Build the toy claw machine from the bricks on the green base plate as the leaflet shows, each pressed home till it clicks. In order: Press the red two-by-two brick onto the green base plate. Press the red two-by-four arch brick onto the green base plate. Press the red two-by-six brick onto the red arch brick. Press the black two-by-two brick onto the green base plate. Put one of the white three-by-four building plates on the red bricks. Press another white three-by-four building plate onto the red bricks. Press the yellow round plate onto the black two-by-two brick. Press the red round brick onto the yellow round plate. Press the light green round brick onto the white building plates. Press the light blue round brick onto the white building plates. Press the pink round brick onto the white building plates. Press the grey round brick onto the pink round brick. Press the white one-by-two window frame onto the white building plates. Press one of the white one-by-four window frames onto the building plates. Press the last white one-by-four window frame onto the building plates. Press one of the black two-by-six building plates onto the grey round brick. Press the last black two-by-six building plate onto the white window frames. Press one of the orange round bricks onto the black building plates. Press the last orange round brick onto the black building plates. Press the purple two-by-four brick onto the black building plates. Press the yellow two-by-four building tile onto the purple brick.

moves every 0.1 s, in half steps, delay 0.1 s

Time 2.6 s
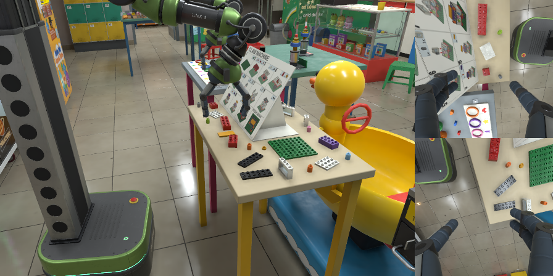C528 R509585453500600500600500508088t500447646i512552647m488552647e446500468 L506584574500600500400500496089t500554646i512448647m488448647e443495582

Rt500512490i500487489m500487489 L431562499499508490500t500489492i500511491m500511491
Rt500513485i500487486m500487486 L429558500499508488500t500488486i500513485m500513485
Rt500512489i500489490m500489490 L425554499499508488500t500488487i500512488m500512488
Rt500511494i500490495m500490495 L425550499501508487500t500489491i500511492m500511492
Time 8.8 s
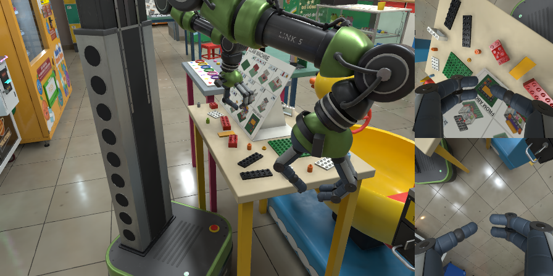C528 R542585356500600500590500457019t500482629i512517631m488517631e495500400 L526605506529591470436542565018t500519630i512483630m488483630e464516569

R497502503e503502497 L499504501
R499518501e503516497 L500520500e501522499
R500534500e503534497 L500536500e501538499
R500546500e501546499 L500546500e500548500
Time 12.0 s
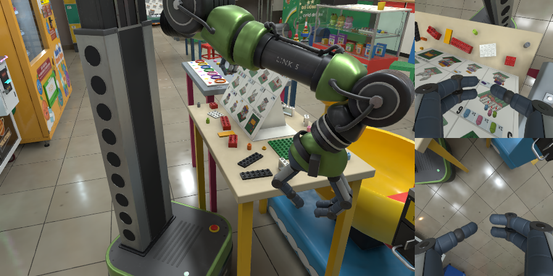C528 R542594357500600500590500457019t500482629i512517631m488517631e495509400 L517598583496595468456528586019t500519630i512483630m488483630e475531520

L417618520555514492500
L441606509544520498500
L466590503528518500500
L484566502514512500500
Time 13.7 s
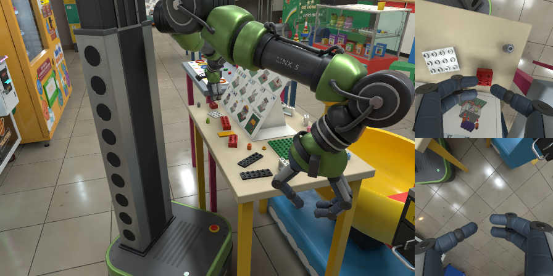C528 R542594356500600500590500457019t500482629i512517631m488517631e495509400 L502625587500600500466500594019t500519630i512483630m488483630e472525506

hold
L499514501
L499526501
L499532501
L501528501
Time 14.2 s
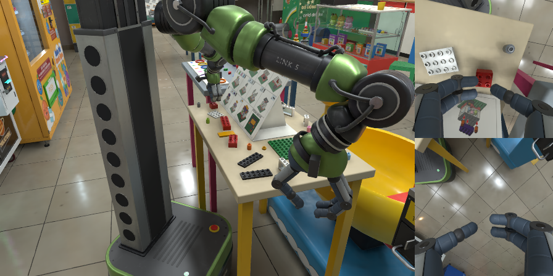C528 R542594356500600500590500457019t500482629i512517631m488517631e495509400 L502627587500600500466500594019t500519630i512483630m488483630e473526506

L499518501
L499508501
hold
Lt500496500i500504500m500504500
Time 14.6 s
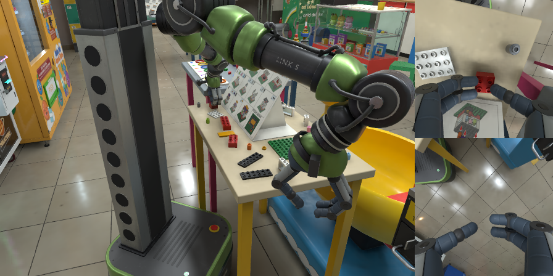C528 R542594356500600500590500457019t500482629i512517631m488517631e495509400 L502631587500600500466500594019t500519630i512483630m488483630e473527508

Lt500495500i500505500m500505500
Lt500499499i500501500m500501500
Lt500495496i500503498m500503498
Lt500491494i500506496m500506496
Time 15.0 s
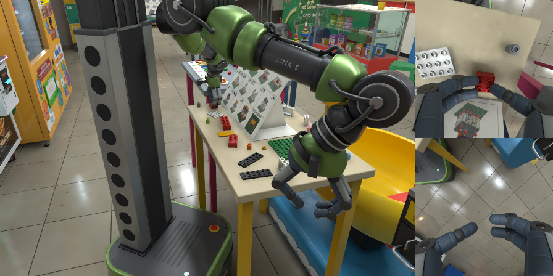C528 R542594356500600500590500457019t500482629i512517631m488517631e495509400 L502630587500600500466500594018t500518630i512484631m488484631e473527508

Lt500488494i500508496m500508496
Lm500508496
Lt500490494
Li500508496
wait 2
L499496501t500495497i500504498m500504498
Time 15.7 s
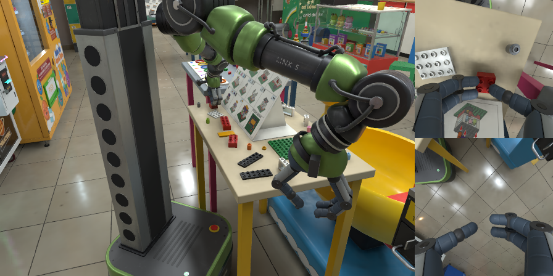C528 R542594356500600500590500457019t500482629i512517631m488517631e495509400 L502631587500600500466500594015t500516629i512484630m488484630e473527508

L499494501t500500501i500501500m500501500
Lt500502500i500498500m500498500
L499502501
hold
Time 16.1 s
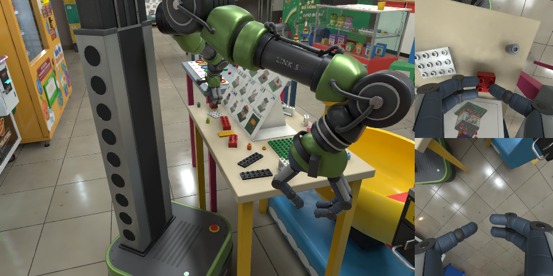C528 R542594356500600500590500457019t500482629i512517631m488517631e495509400 L502630587500600500466500594017t500517629i512483630m488483631e473527508

Lt500496500i500505500m500505500
L500500503t500496501i500505500m500505500
Lt500496501i500505500m500505500
Lt500498499i500501499m500502499
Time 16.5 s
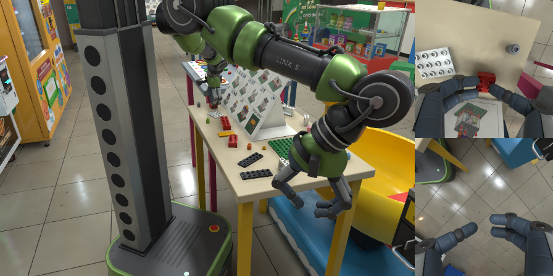C528 R542594356500600500590500457019t500482629i512517631m488517631e495509400 L502630587500600500466500594014t500516630i512485631m488485632e473527508

Lt500494495i500504497m500505497
Lt500490492i500507495m500508495
Lt500489492i500508495
Lt500488493m500509495
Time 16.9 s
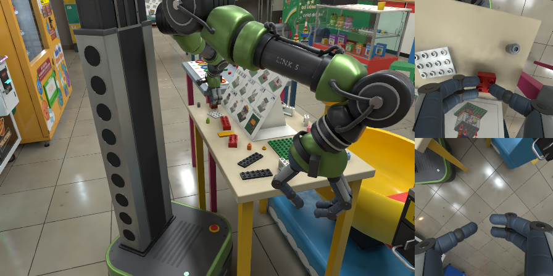C528 R542594356500600500590500457019t500482629i512517631m488517631e495509400 L503630587500600500466500594014t500517629i512485631m488485631e473527508

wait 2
L499498501
L499496501
L499492501
L499484501
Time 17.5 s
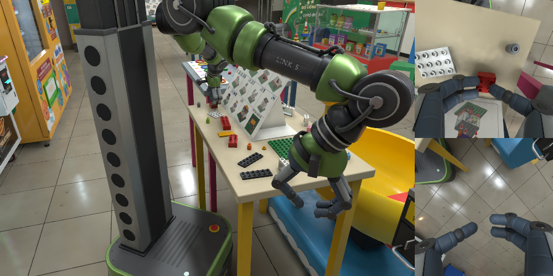C528 R542594356500600500590500457019t500482629i512517631m488517631e495509400 L503630587500600500466500594014t500516629i512485631m488485631e473527508

L499464501
L503442500499498499500
L515414496494492494500
L530394490490488490500
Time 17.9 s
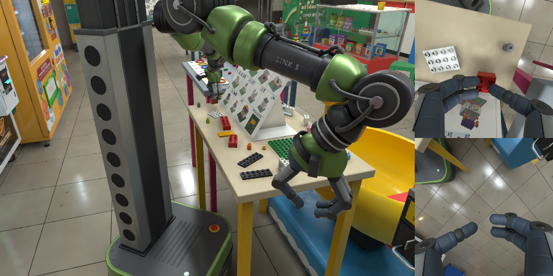C528 R542594356500600500590500457019t500482629i512517631m488517631e495509400 L504620586501600499465501594014t500516629i512485631m488485631e471525504

L551378479483484486500
L570370471474484481500
L586370461467486479500
L593372453462492479500
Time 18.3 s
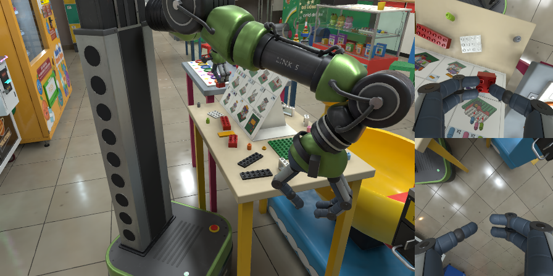C528 R542594356500600500590500457019t500482629i512517631m488517631e495509400 L515598581512598487457517589014t500516629i512485631m488485631e465524505

L594372449460502481500
L594372446460512481500
L594374441464520482500
L597378435469526483500
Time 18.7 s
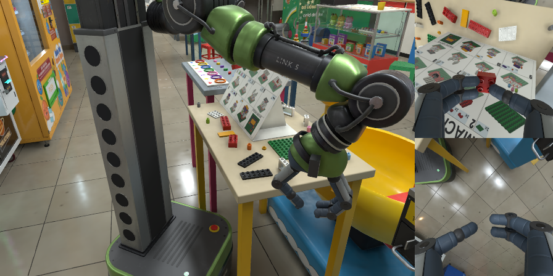C528 R542594356500600500590500457019t500482629i512517631m488517631e495509400 L530578572521592468462538584014t500516629i512485631m488485631e465526512

L602390426479530485500
L608404418487532485500
L616430406498530484500
L622454395507528484500
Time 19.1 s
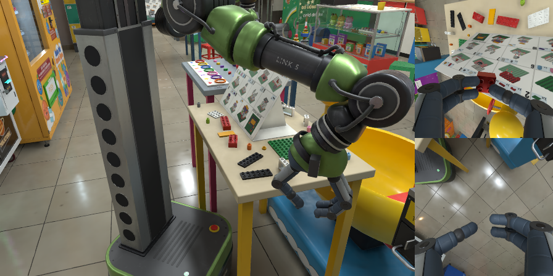C528 R542594356500600500590500457019t500482629i512517631m488517631e495509400 L551558556521586454483550585014t500516629i512485631m488485631e470531530

L620484385513526487500
L617508377517526491500
L610532373523528497500
L601550370525530502500
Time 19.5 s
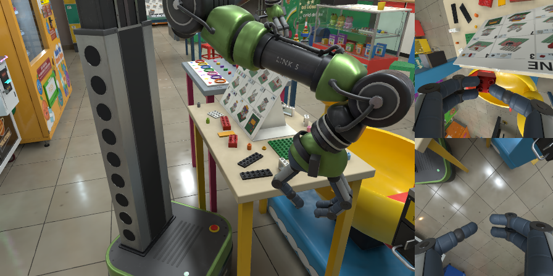C528 R542594357500600500590500457019t500482629i512517631m488517631e495509400 L571558536518590460500541591014t500516629i512485631m488485631e481534541

L587568367531530508500
L573580365536528512500
L552594363537524516500
L529604367536516518500
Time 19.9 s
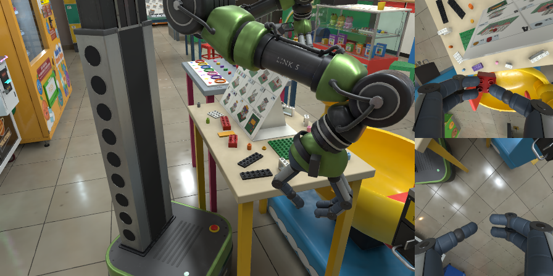C528 R542594357500600500590500457019t500482629i512517631m488517631e494509400 L584571512505597477514522596014t500516629i512485631m488485631e500534538

L501618381530502515500
L476628399524488510500
L452638426518474504500
L436644451513462501500
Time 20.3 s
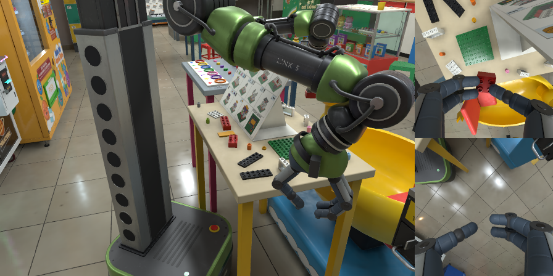C528 R542594356500600500590500457019t500482629i512517631m488517631e494509401 L583590495498600492511508599014t500516629i512485631m488485631e509532530

L428642477508456497500
L429632495507454496500
L442612508506462497500
L459588511503472497500
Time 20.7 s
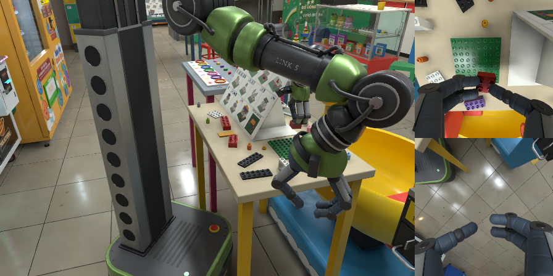C528 R542594356500600500590500457019t500482629i512517631m488517631e494509401 L571615490500600498485502599014t500516629i512485631m488485631e510532526

L477558509
L489534506
L496514504500498500500
L499504501
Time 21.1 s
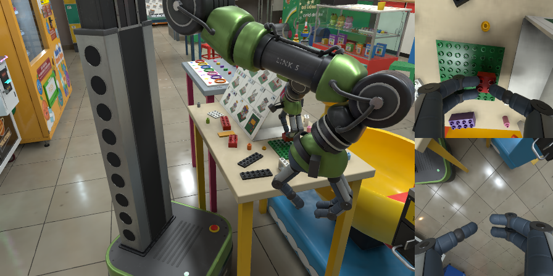C528 R542594356500600500590500457019t500482629i512517631m488517631e494509401 L567626492501600499476501597014t500516629i512485631m488485631e511531525

hold
hold
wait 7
L500502500
L501508499
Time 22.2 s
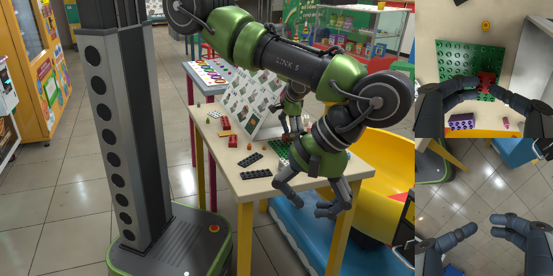C528 R542594356500600500590500457019t500482629i512517631m488517631e494509401 L567626492501600500476501597014t500516629i512485631m488485631e512531524

L501510499497500500500
L500512500
hold
hold
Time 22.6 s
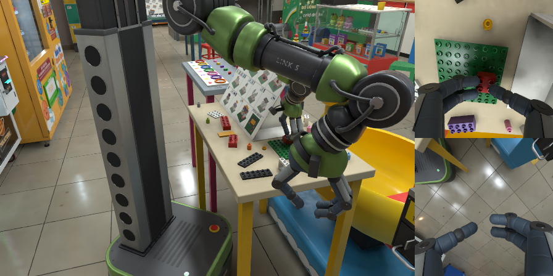C528 R542594356500600500590500457019t500482629i512517631m488517631e494509401 L568628491501600499476502597014t500516629i512485631m488485631e513531524

hold
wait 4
L497498503500502500500
L496494504
L496498504
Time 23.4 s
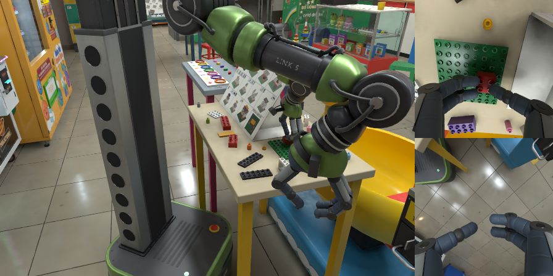C528 R542594356500600500590500457019t500482629i512517631m488517631e494509400 L568628491501600499477502597014t500516629i512485631m488485631e512531524

L497502503
L500510503
L500514503
L500520503
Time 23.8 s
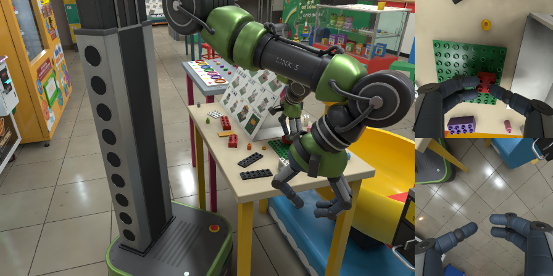C528 R542594356500600500590500457019t500482629i512517631m488517631e494509401 L568628491501600499477502597014t500516629i512485630m488485631e513531524

L499520501
L499516501
hold
hold
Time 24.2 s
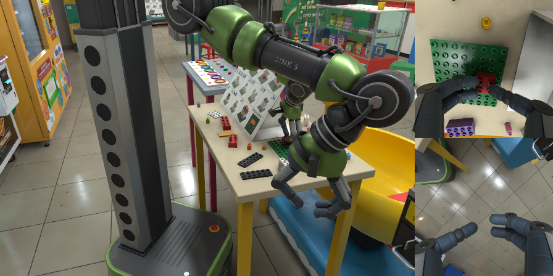C528 R541594356500600500590500457019t500482629i512517631m488517631e495509400 L568629491501600499477501597015t500516628i512484630m488484631e514530523

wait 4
L499510501t500494498i500505499m500505498
L500506503t500500501i500501500m500501500
L500500503t500502500i500499500m500499500
L500496503t500503500i500497500m500497500
L500492503
